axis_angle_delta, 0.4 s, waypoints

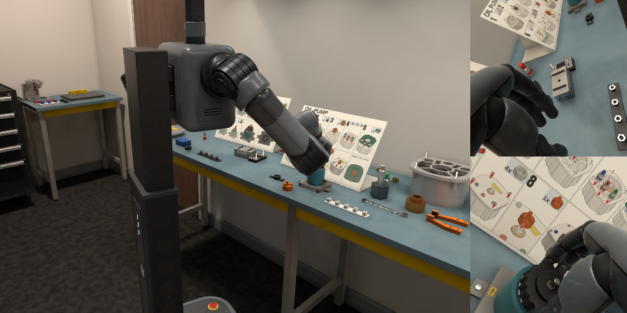R 543 -24 926, 0 2 -100, 97 23 0, 48, tips 17 14 124, 26 79 125, 6 79 125, -14 42 56. L 296 595 1038, 0 0 -100, -70 71 0, 32, tips 16 -23 124, 26 -70 125, 6 -71 125, -13 -40 66. Base. Camera -370 -1119 1443, 42 84 -34, 90 -44 1

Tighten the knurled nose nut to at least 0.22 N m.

right position: 0.3 -0.1 -0.1; rotation: -0.01 0.00 -1.00 47.3; gripper: 3.3; thumb: 0.2 2.1 -0.4; index: -0.1 -1.2 -0.1; middle: 0.0 -1.0 -0.3; ring: 0.0 0.0 0.0
left position: 0.0 0.0 0.0; gripper: 3.2; thumb: 0.0 0.0 0.0; index: 0.0 0.0 -0.1; middle: 0.0 0.1 -0.1; ring: 0.0 0.0 0.0
base: 0.0 0.0 0.0
